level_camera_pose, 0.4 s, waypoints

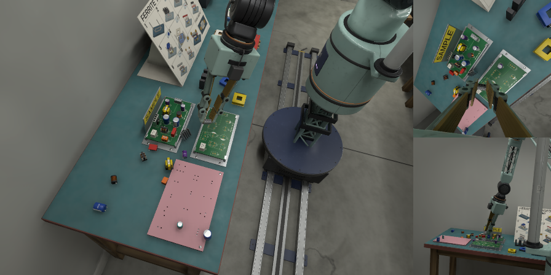R 54 666 526, -23 94 -23, 94 28 21, 26. Base. Camera 772, 6 84 55, 100 -7 0
R514666381477594477594528521026 B500500500

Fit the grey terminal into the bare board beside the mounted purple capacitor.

R526671399486590460598509485000
